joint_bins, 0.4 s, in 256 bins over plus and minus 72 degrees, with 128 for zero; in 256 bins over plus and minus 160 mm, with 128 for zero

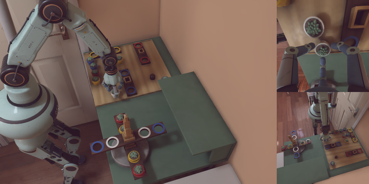R joints -6 28 120 -1 24 29, 403 45 54, 0 0 -100, 92 -38 0, 50, tips 0 -33 146, 29 17 146, -29 17 146. Torso joints 292. Base. Camera 473 -900 1130, 4 65 -76, 99 -11 -4

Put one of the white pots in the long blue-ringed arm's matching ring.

128 129 128 128 127 128 51 128 139 125 115 121 124 141 121 123 128 128 128 128
